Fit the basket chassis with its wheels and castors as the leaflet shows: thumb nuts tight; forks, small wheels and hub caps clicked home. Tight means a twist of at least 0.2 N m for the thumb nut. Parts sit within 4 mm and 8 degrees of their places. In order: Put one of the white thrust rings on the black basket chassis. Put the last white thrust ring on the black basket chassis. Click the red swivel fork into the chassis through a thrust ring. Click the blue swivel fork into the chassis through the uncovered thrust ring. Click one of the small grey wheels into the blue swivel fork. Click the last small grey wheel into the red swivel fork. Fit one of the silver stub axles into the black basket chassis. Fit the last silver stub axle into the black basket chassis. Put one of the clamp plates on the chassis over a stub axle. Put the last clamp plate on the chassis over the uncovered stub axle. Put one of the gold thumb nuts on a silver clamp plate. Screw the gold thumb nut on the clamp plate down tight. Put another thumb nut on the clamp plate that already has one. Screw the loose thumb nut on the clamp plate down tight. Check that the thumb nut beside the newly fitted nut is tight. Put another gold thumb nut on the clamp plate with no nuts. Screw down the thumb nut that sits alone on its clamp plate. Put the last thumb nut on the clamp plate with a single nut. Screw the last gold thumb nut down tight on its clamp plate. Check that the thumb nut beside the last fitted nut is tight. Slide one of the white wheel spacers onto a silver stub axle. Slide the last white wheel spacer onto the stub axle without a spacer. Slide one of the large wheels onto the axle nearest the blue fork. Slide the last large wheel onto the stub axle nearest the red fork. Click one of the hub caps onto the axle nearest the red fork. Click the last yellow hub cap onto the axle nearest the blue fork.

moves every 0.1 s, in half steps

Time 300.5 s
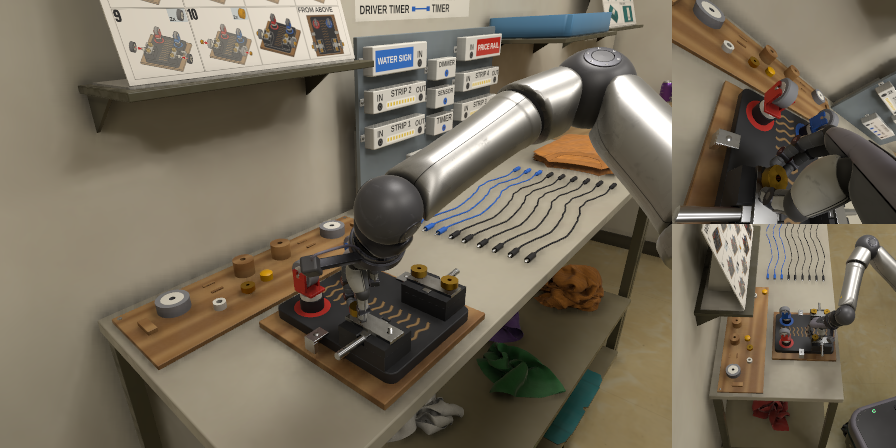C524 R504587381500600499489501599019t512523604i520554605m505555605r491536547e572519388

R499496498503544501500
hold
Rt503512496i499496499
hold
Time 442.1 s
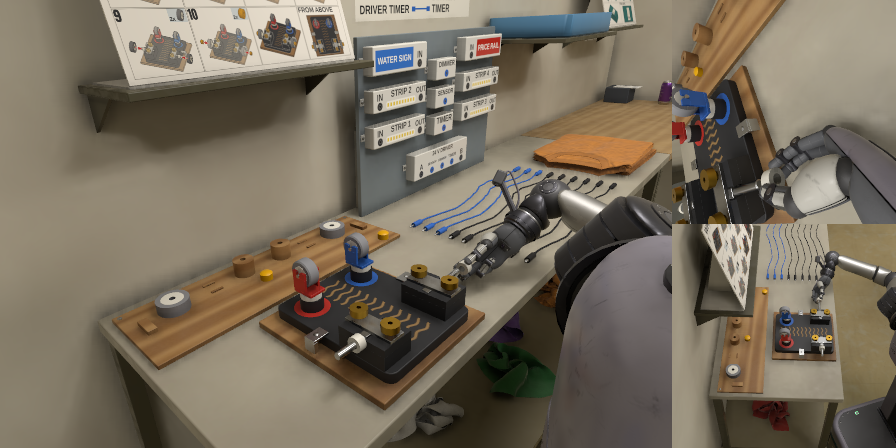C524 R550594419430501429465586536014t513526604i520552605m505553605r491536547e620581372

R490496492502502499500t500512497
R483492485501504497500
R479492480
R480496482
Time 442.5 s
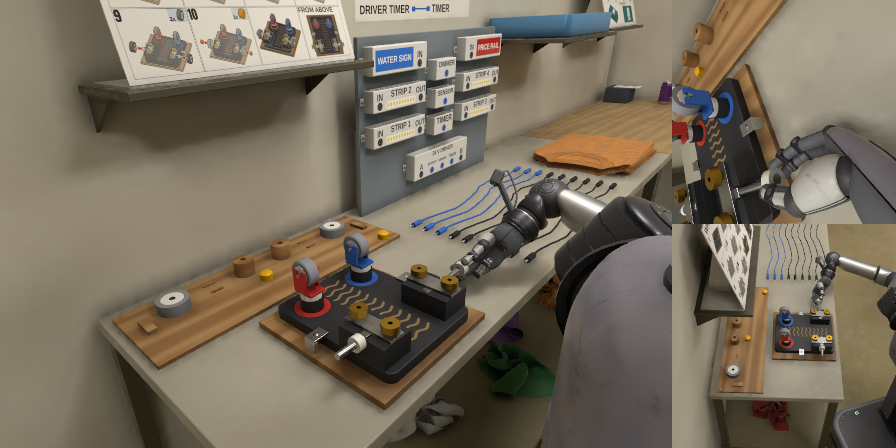C524 R548593417429502430466587537014t512526605i520552605m505553605r491536547e621581371

R487498487
hold
hold
hold
hold
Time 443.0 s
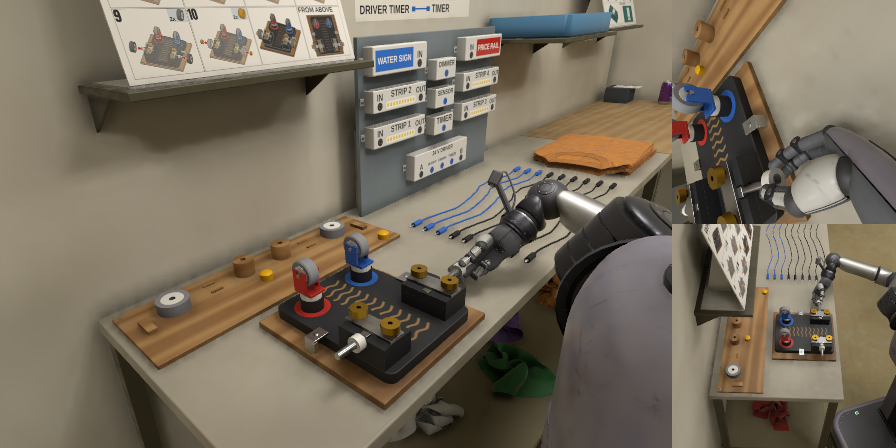C524 R547593416428502430466587537014t512526605i520552605m505553605r491536547e621581370

R487498487
R475498478
R467498469e512482492
R465498466e515470494
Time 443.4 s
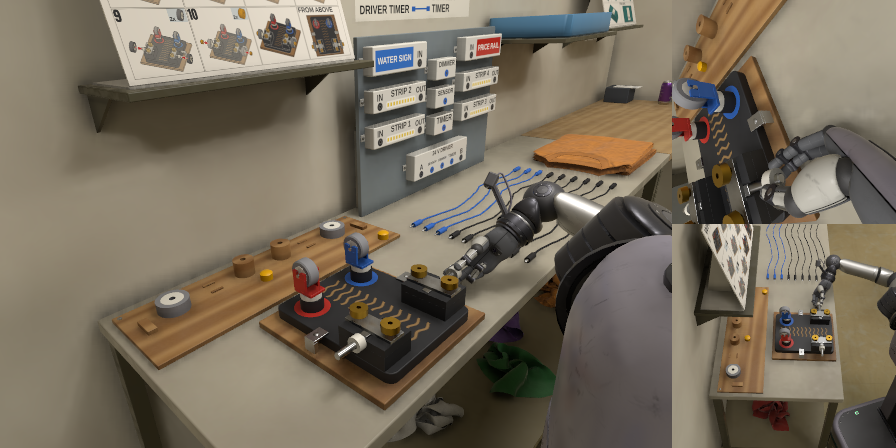C524 R545593413428502430467587537014t512526605i520551605m505554605r491536547e622580369

R467498469e516464499
R473500475e512472499
R482500484
hold
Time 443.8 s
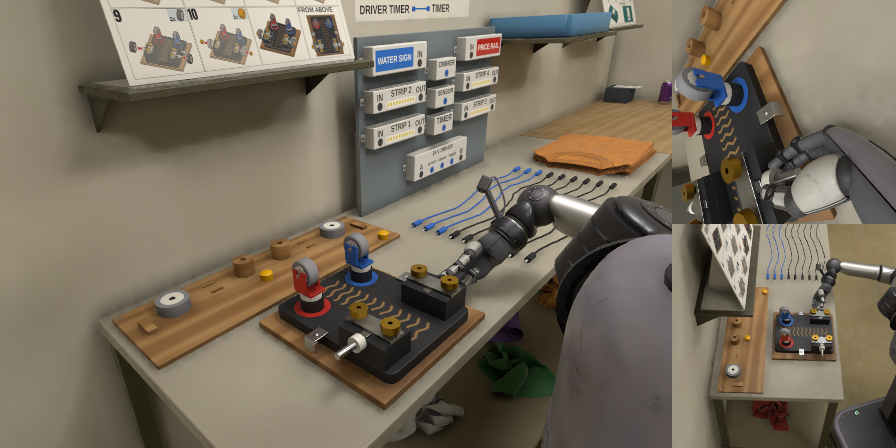C524 R540593409429502430466587537014t512526605i520551605m505554605r491536547e624576369

hold
hold
hold
Rt501506498i500498499m500497499
Rt500499500i500499500m500499500
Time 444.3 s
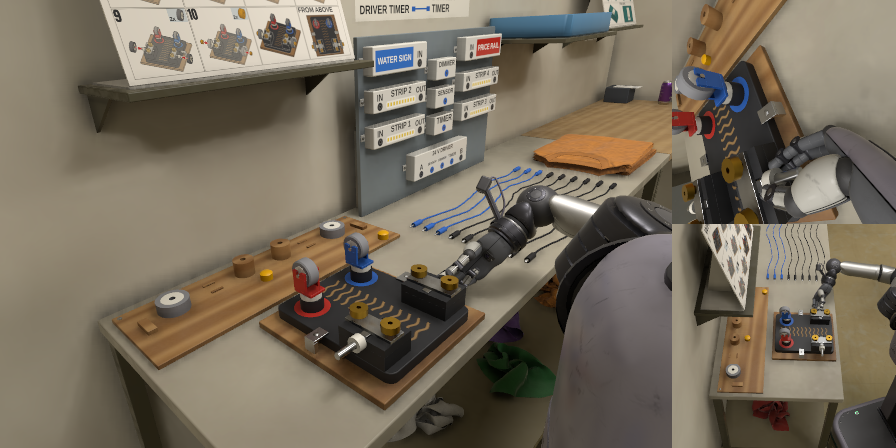C524 R540593409428502430466587537014t512526605i520552605m505554605r491536547e624575369

Rt500498500i500502500m500501500
Rt500498500i500503500m500503500
Rt500497500i500504500m500504500
Rt500493500i500506500m500507500r500499502
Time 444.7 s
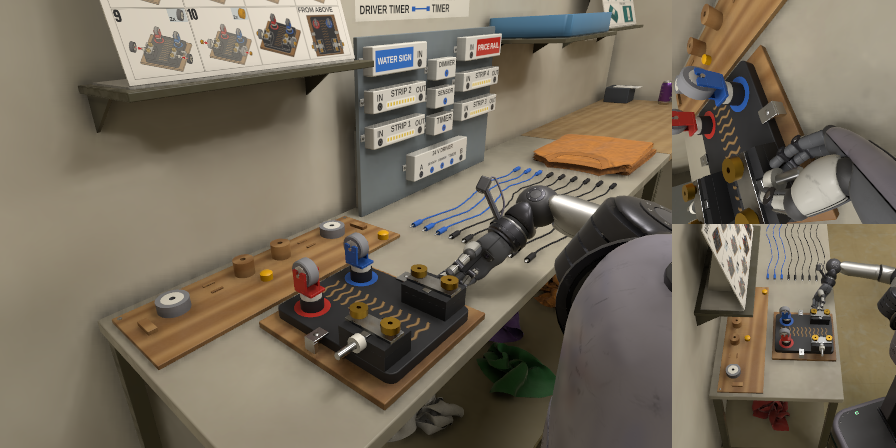C524 R540593409428502430466587537022t512522605i520555605m505557605r491536547e624575369

Rt501494500i500506500m500504500r500499504
Rr500499504
Rt501499500r500499505
Rr501499504
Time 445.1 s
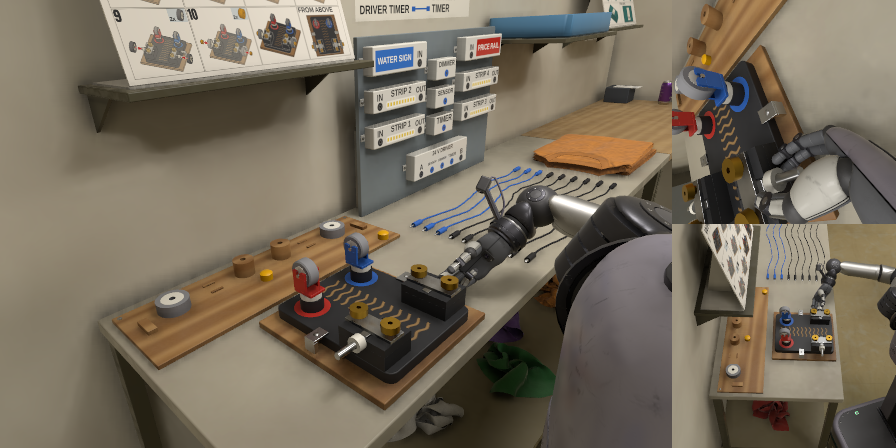C524 R540593409428502430466587537031t512518605i520560605m505561605r491535551e624575369

R513498513r501499504
R538498537
R552498562505498497500t500499500i500501500m501501500
R547496577514494493500
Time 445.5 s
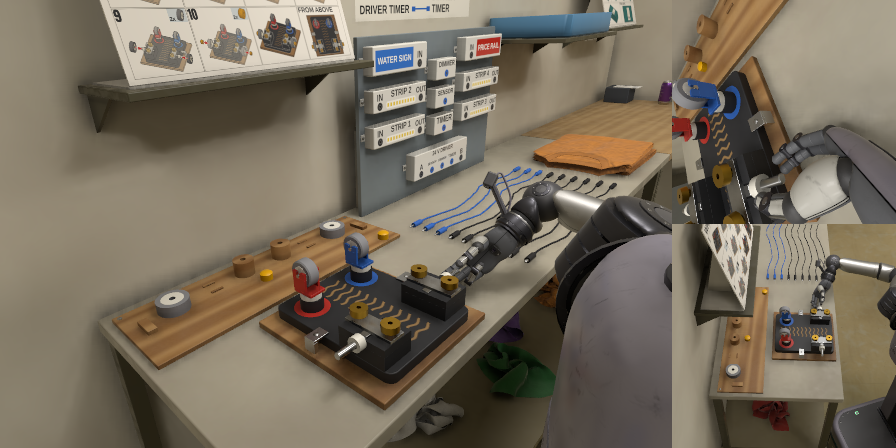C524 R546593415429503430467587538031t513517605i520561605m505561605r492534555e624574370

R521492580530488484500t500497500i500504500m500504500e477476559
R486486579546484476500m500503500e469468572
R455482579560478467500t500495500i500505500m500505500e460460580
R436480577569476463500
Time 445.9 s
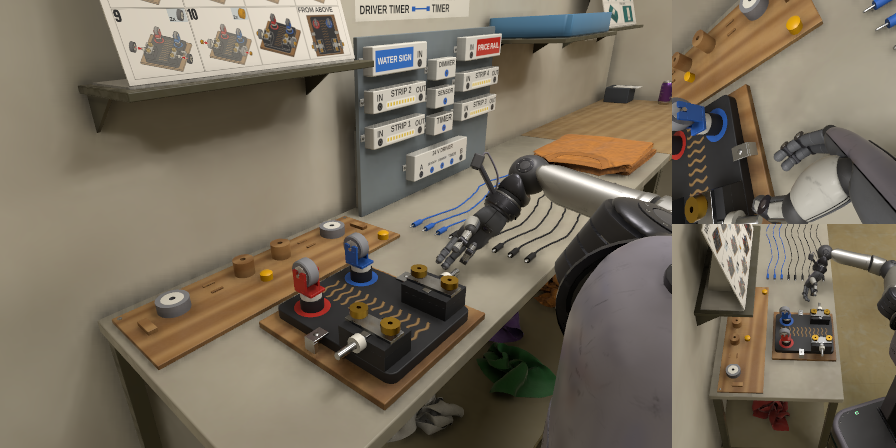C524 R544592427438529428473579555040t512514605i520566605m505566605r492534555e620570380

R424480581572474460500t500494500i500505500m500505500
R415482585572476460500t500496500
R407482590571476462500t500495500i500505500m500505500
R398484599570476464500
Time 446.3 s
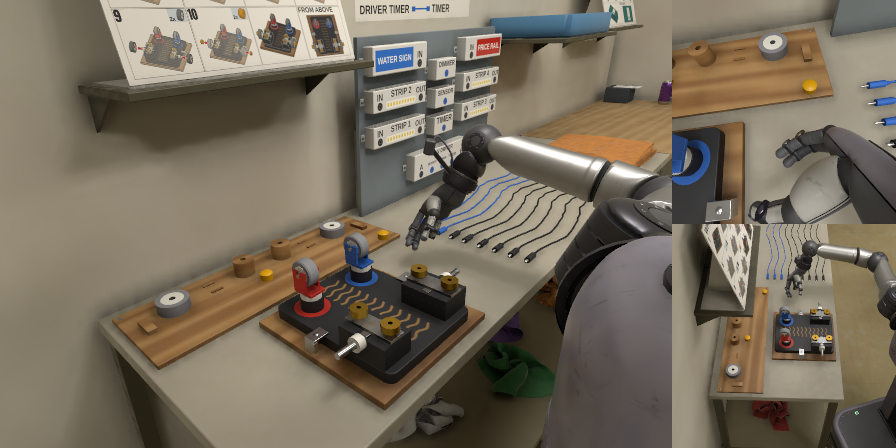C524 R532591441457566439478558578050t512508605i520571605m505571605r492534555e610561394

R390484604570476464500t500495500i500504500m500504500
R382486612568476465500m500503500
R376486616567476464500t500495500i500504500m500504500
R370488622567478464500
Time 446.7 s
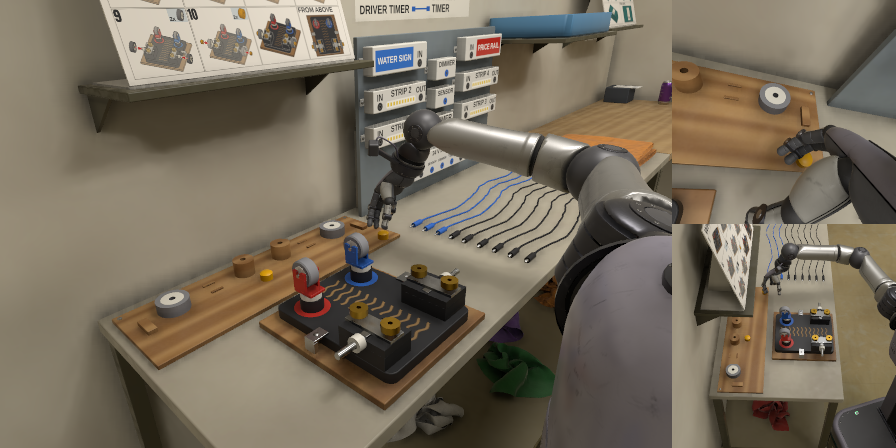C524 R517590457475588460476535591058t512504605i520574605m506574605r492534555e592553406

R369490623566478465500t500496500i500505500m500505500
R372492621565478468500
R393506602556480472500
R425528571540486480500
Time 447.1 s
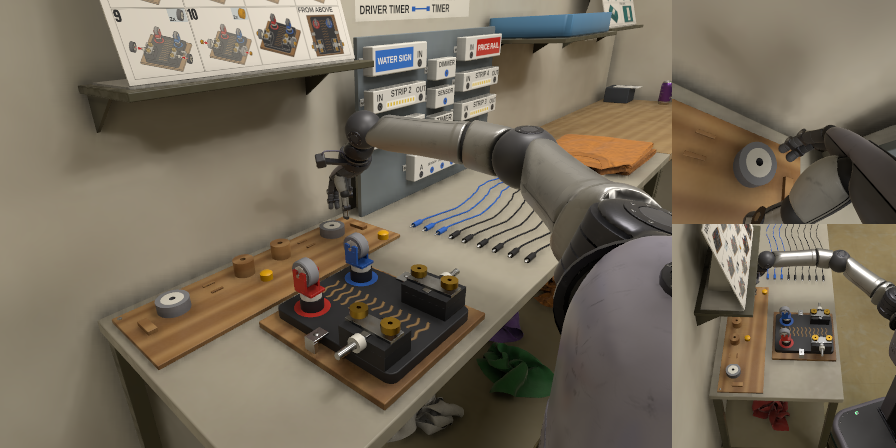C524 R498589477495599489468509594066t512500605i520579605m506579605r492534555e567546411

R458538538524492489500
R482530517514498495500
hold
hold
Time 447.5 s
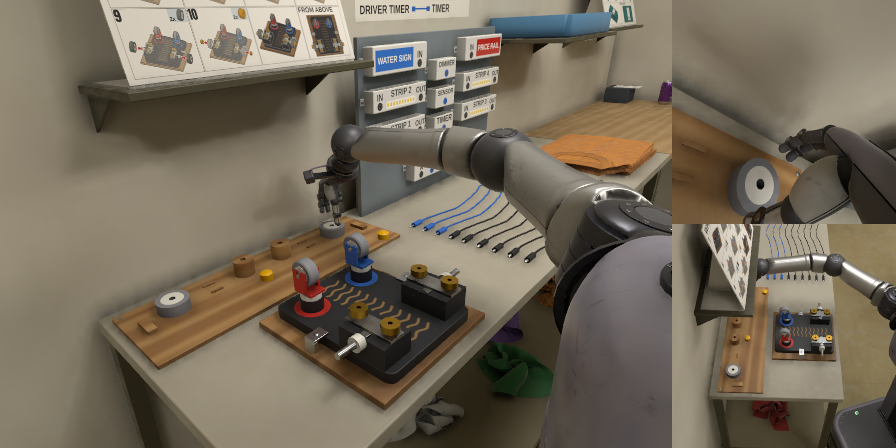C524 R493594482500600499465501594067t512500605i520579605m506579605r492534555e559547411

hold
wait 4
R503496498
hold
hold
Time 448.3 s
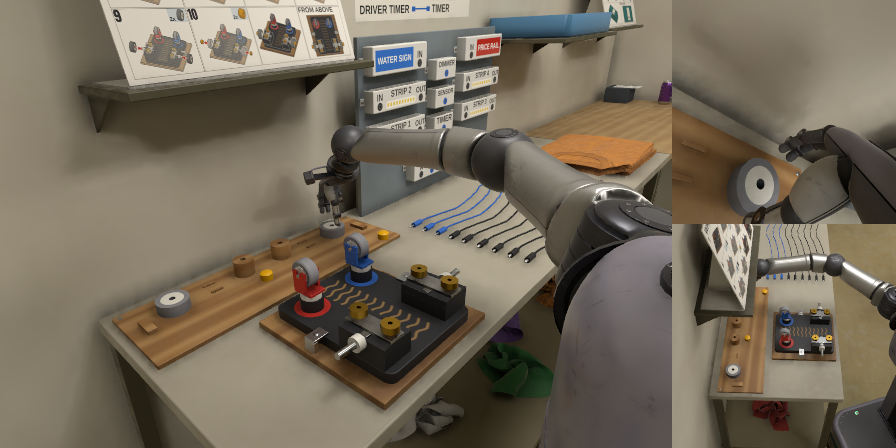C524 R493595482500600500465500594067t512500605i520579605m506579605r492534555e559547411

hold
hold
R499512496
R501526494500498500500
R501536494
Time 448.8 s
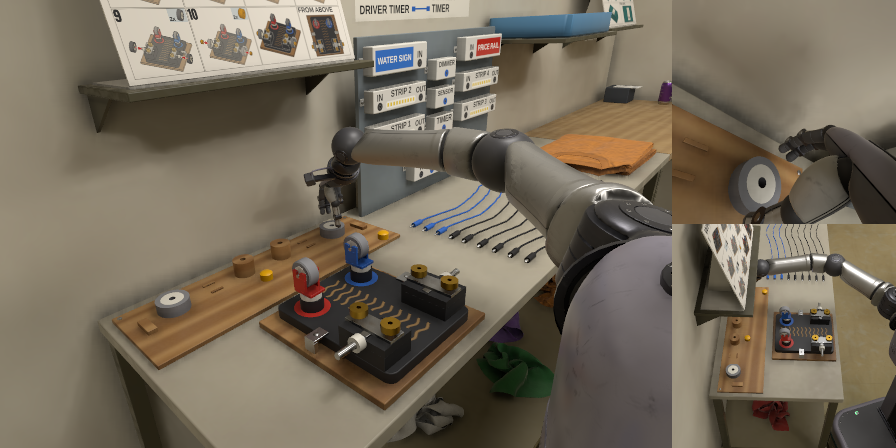C524 R493595482500600500465500594067t512500605i520579605m506579605r492534555e559547411

R501536497
R501526497
hold
hold
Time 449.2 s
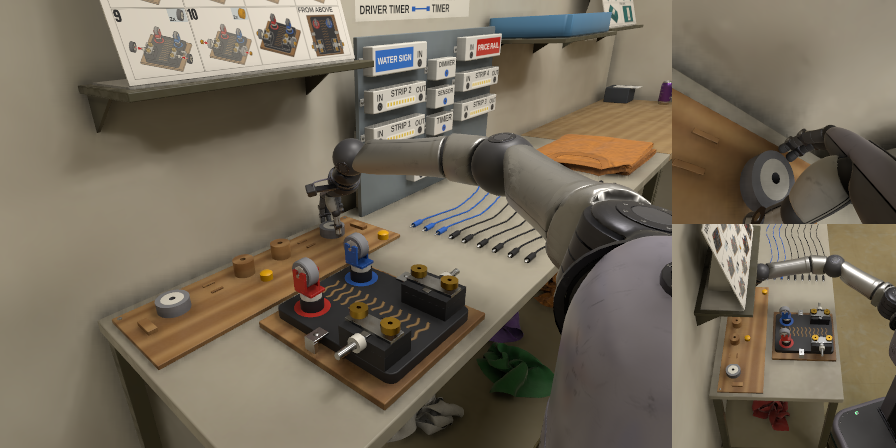C524 R493601482500600500465500594067t512500605i520579605m506579605r492534555e559549411

Rt500503500i500495500m500496500
Ri500494500m500495500
Rt500503500i500494500m500495500
Rt500503500i500494500m500495500
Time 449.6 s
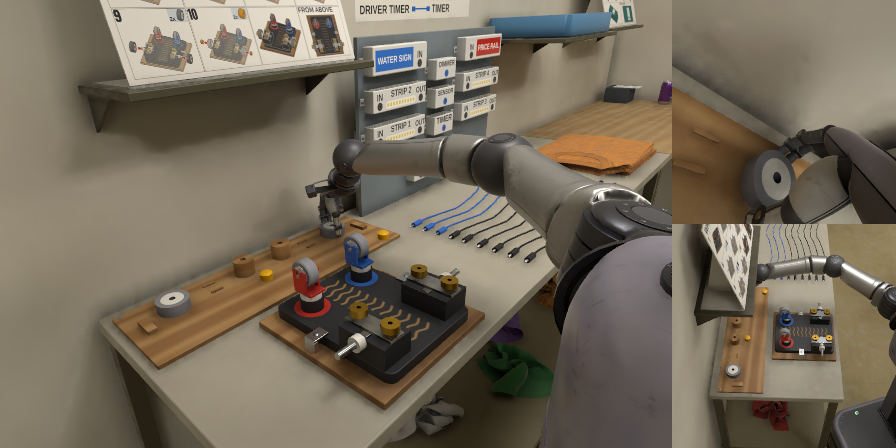C524 R493601482500600500465500594059t512503605i520573605m506575605r492534555e559549411

Rt500503500i500494500m500495500
Rt500503500i500494500m500495500
Rt500503500i500501500m500495500
R501498497t500498500i500502500m500495500
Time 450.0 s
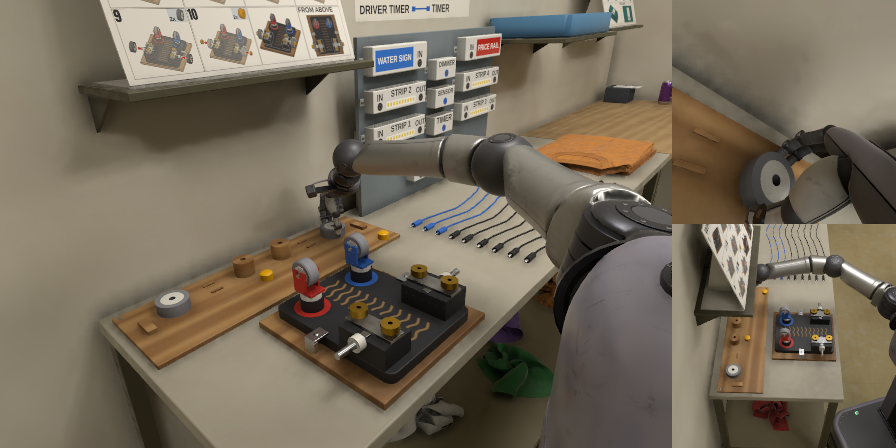C524 R493601482500600500465500594053t512504605i520570605m505569606r492534555e559549411

Rt500502500i499498500m500498500
Rt501513500i499492500m500494499r500500498
Rt501524498i499487499m500491498
Rt502526497i499488499m500489497r500500497
Rt502526496i499487498m499488497
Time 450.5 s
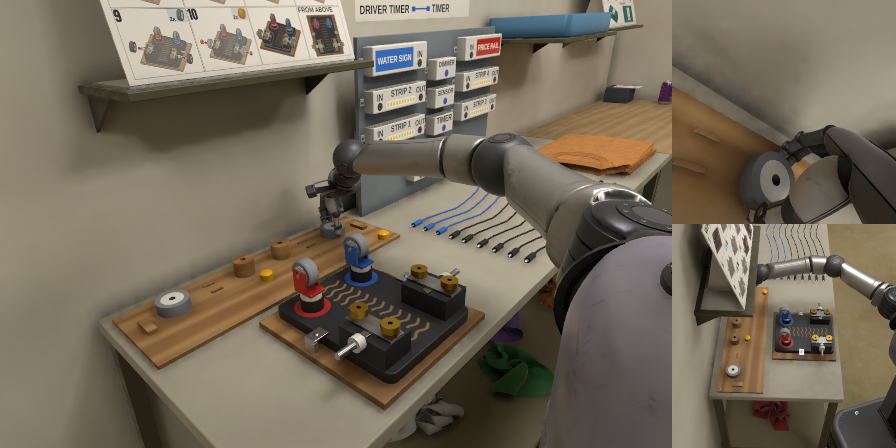C524 R493601482500600500465500594049t512507605i520567605m506568605r492534553e559549411

Rr500500498
Rr500500498
Rm500488497r500500498
hold
Rr500500498
hold
R502494496498500501500
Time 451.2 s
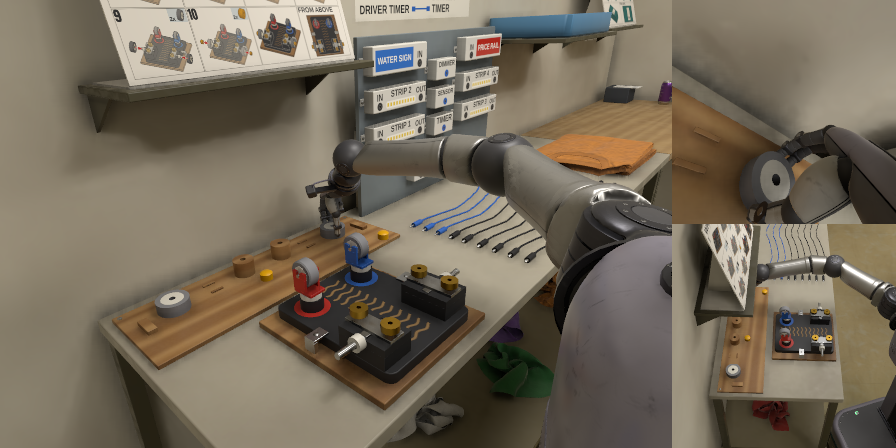C524 R493601482500600500465500594049t513507605i520567605m505568605r492534549e559549411

R516468484492502503500t501525496r500501499
R538442467482506510500
R574428438468512517500
R606432414454516524500r499501499
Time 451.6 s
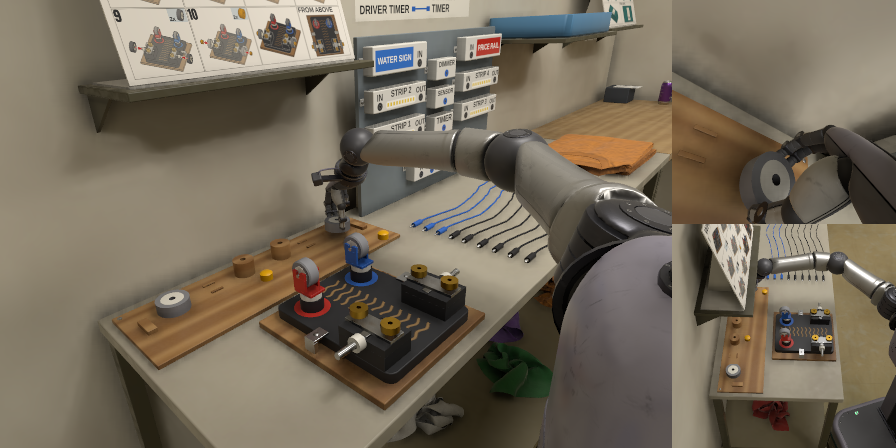C524 R496597479498600495466504594049t512507605i520567605m505568605r492535548e566547411

R628440393443520529500
R639448384438520533500
R638456379432522535500e647546449
R638464379430522536500e631552437
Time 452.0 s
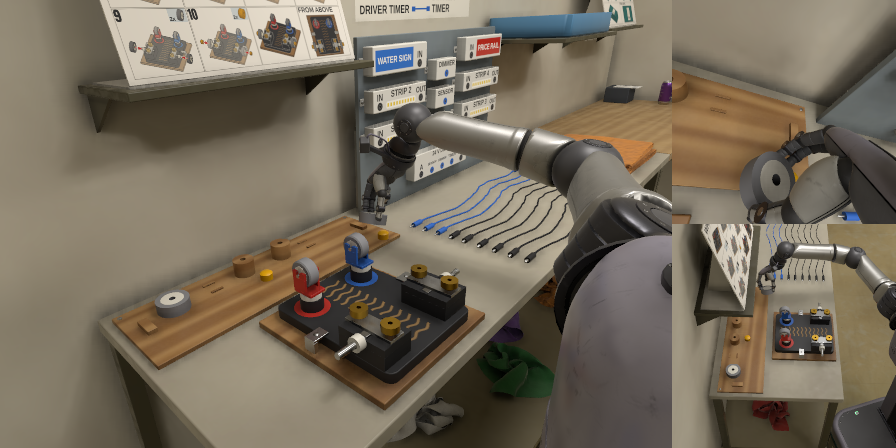C524 R515587463481593468474526593049t512507605i520567605m505568605r491535547e590552406

R635476382425522536500
R631490384421524540500
R625514386414528544500
R618538388407530549500
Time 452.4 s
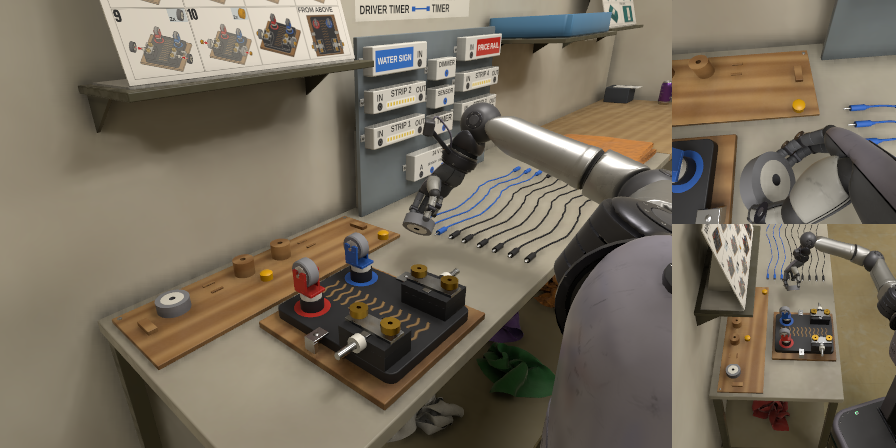C524 R535584445458568440477556579048t512507605i520567605m505568605r491535547e609561395

R607558391400532551500e575578393
R592568394402532552500e559580392
R554558405422524541500e542566409
R515540419449516528500e528548430
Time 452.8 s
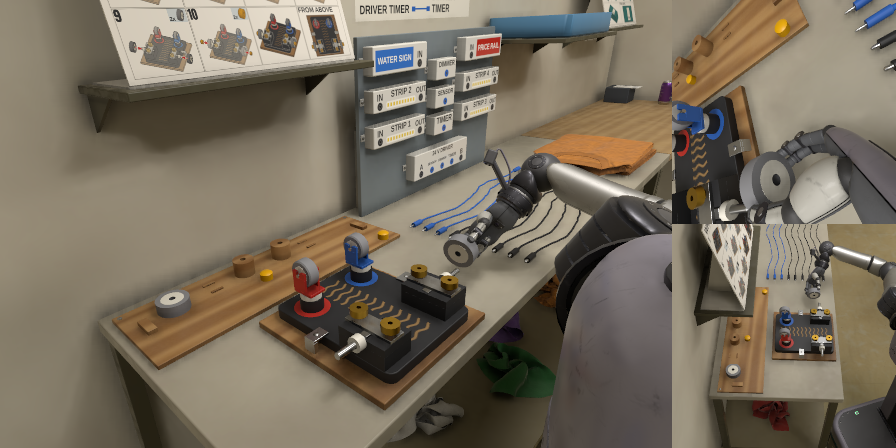C524 R551591428435519427470582548048t512507605i520567605m505568605r491535547e620573378

R493520444473508514500
hold
hold
hold
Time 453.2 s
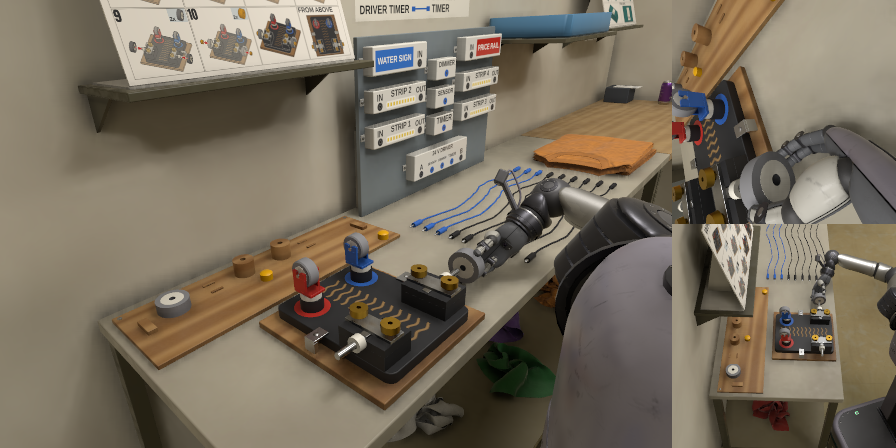C524 R552594419430501428465587535048t512507605i520567605m505568605r491535547e622576373

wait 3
R497498499
R496500501
hold
hold
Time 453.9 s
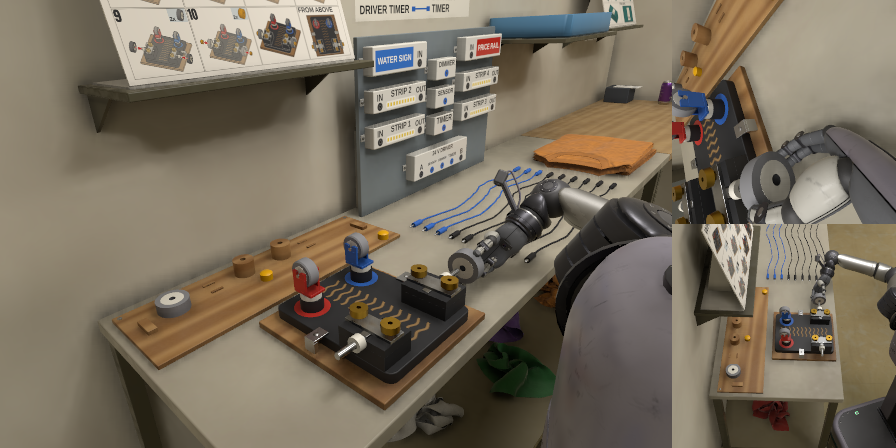C524 R551594419430500428465587535048t512507605i520567605m505568605r491535547e622576373

hold
hold
R490498492500502500500
R483498485
R478498481
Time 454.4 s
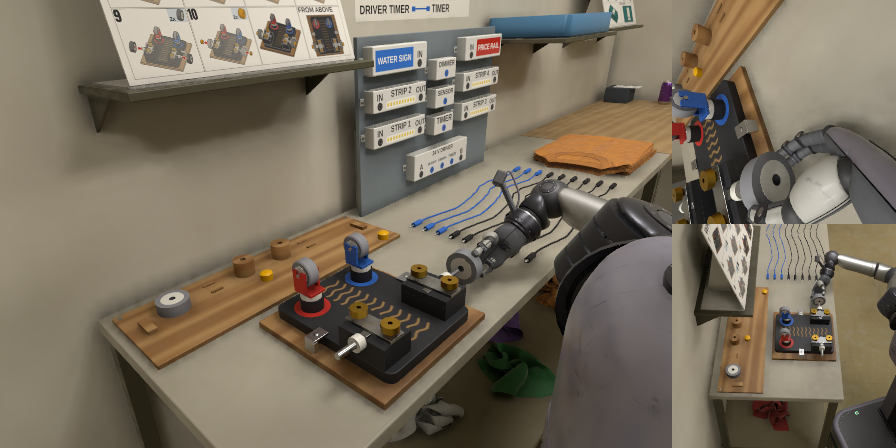C524 R551594419430500429465587535048t512507605i520567605m505568605r491535547e622576373

R480500482
R487500487
hold
R495498496
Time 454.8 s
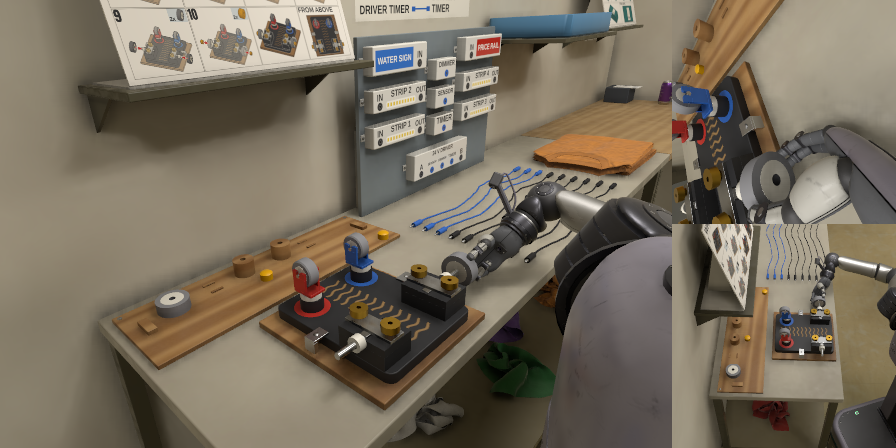C524 R548594417430500429465587535048t512507605i520567605m505568605r491535547e623576372

hold
hold
hold
R487500487
R476500475
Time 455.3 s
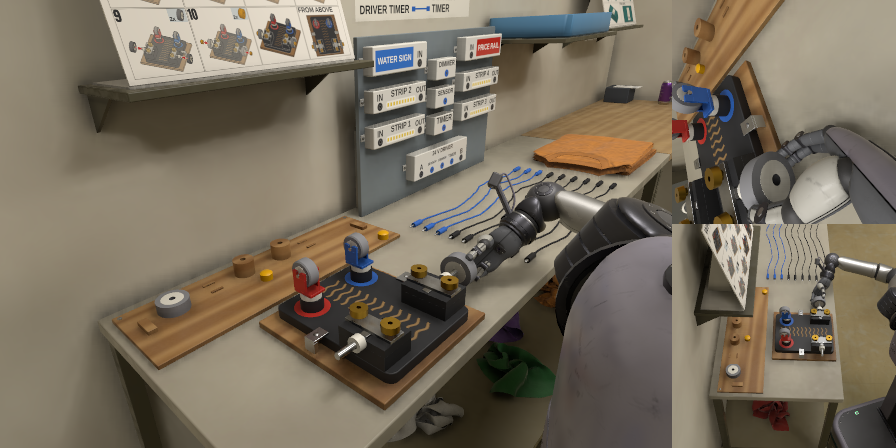C524 R547594416430500429465587535048t512507605i520567605m505568605r491535547e623576372

R470500470
R472498473e502508489
R480498482
hold
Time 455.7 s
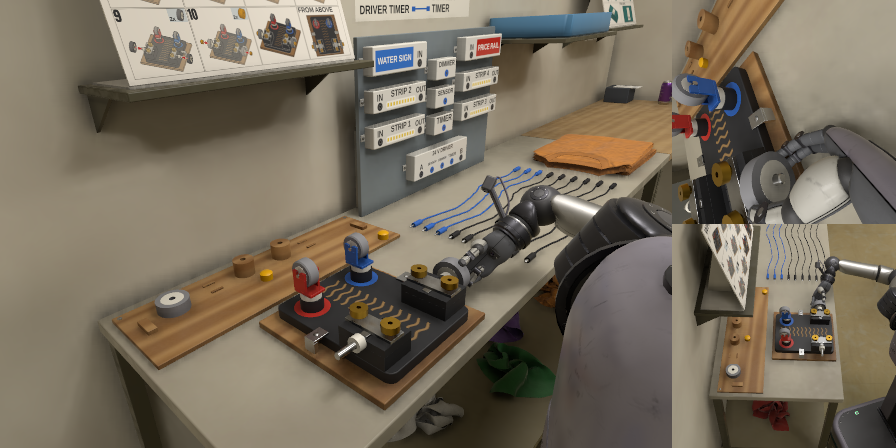C524 R544594412430500429465587535048t512507605i520567605m505568605r491535547e623577370

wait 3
Rt501513499i499493499m500494499
Rt500499500i500499500m500499500
Rt500499500i500502500m500501500
Rt500498500i500503500m500503500
Rt500497500i500504500m500504500
